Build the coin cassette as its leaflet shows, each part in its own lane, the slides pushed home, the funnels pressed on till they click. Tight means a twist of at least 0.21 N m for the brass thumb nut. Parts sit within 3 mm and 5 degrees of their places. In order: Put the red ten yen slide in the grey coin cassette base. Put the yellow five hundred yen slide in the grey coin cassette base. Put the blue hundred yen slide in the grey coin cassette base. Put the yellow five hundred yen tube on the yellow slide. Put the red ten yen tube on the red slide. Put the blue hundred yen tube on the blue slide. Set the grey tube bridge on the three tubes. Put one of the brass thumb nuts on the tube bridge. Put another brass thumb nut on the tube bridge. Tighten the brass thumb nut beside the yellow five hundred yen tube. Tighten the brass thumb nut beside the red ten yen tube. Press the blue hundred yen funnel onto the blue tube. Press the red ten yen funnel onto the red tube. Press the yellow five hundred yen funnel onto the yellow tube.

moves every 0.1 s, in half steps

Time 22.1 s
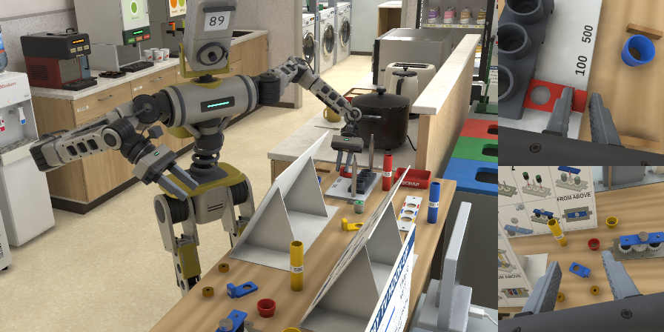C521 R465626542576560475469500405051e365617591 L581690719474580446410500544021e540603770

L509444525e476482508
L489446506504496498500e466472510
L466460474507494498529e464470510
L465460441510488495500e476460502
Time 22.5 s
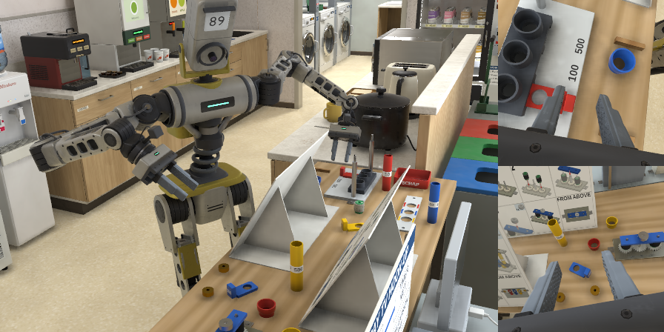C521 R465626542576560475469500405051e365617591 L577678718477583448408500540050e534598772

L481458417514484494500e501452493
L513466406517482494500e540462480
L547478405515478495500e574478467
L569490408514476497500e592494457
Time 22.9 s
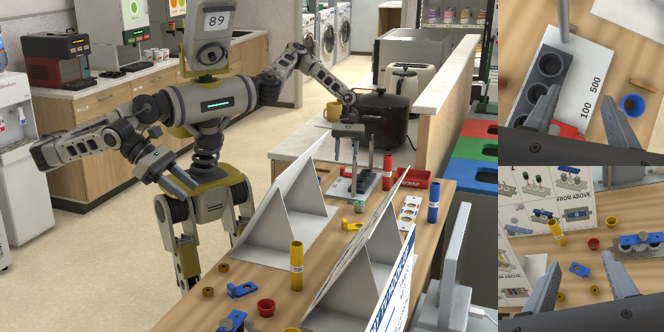C521 R465626542576560475469500405051e365617591 L583672698488589456404500526050e541590768

L577498411514474497500e596506449
L582502415514472497500e594518442
L582506415514468497500e589528436
L579508415515462498500e582542434
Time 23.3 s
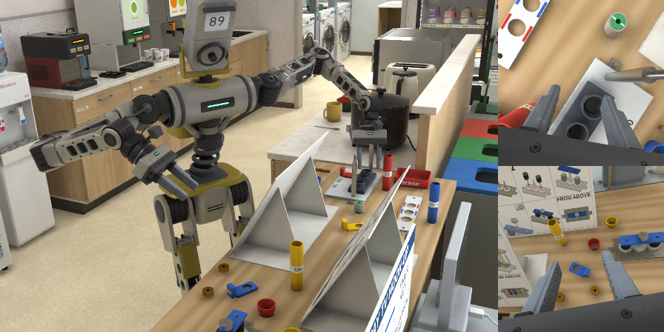C521 R465626542576560475469500405051e365617591 L600672679498594465400500505050e562593756

L572510414516458501500
L564512413516452501500
L552516414516448501500
L533512417514444502500
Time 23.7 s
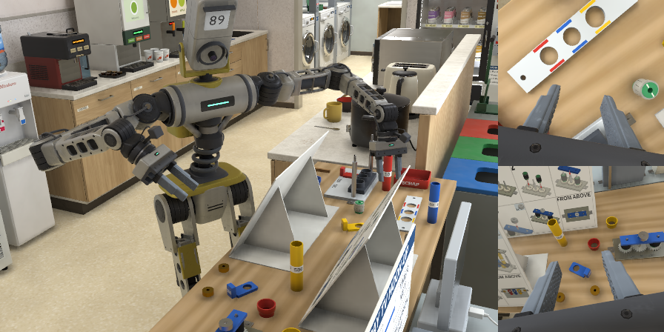C521 R465626542576560475469500405051e365617591 L612675660507597477405500470050e577605739

R500500500 L517510423513442504500
L497508429512442505500
L482508434512442505500
L466506439510440507500
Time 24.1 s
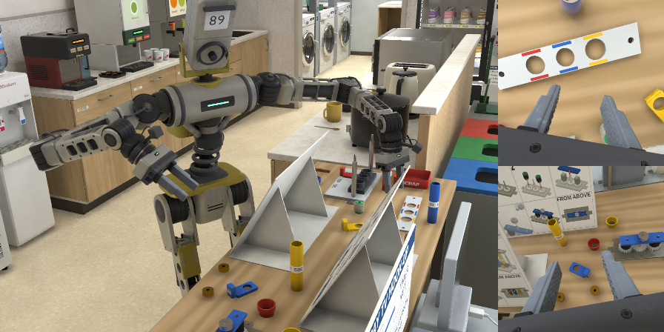C521 R465626542576560475469500405051e365617591 L611677644510599489426500432050e584614721

L455504442507440507500
L443504447506442508500
L433502449505442507500
L424500452503442508500
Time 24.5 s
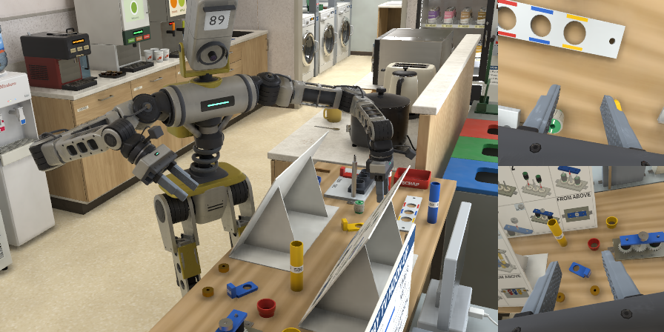C521 R465626542576560475469500405051e365617591 L597678633507600497462500407050e586618707

L419500455503442508500
L413500458502444507500
L411498461502448507500
L422498469502456507500
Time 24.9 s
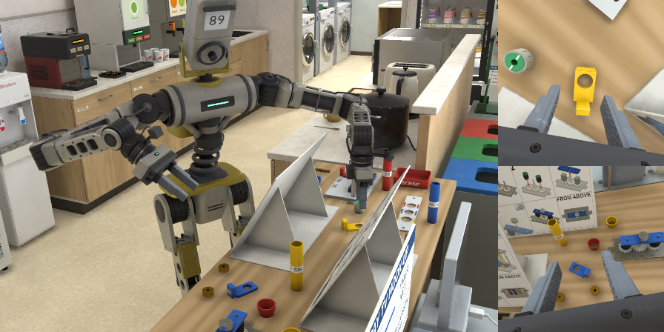C521 R465626542576560475469500405051e365617591 L579677624502600500501500400050e585622697

L441500478500466506500
L467500489497482503500
L490500496499494501500
hold
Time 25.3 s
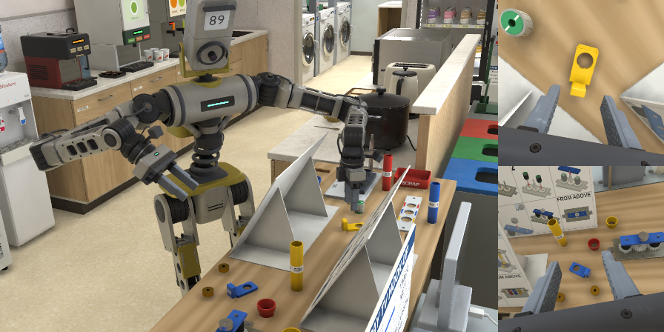C521 R465626542576560475469500405051e365617591 L573677622500600500513500401050e584624693

hold
hold
hold
Le504488498
L500500500e508470500
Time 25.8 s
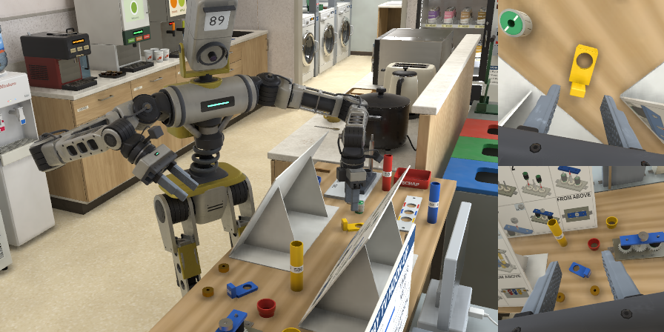C521 R465626542576560475469500405051e365617591 L573677622500600500513500401050e585623693

Le508462497
Le507460495
L500500500e506462497
Le504462493
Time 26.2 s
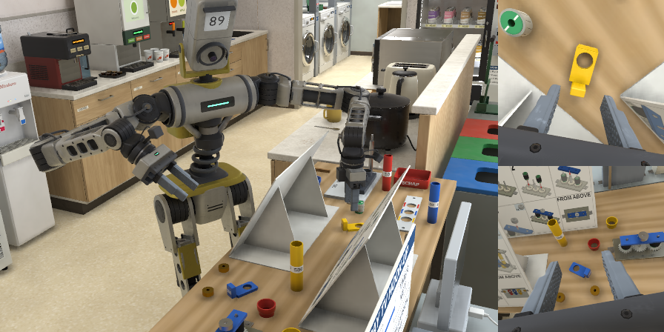C521 R465626542576560475469500405051e365617591 L573677622500600500513500401050e586615692

Le502462491
Le503460494
Le501464493
hold
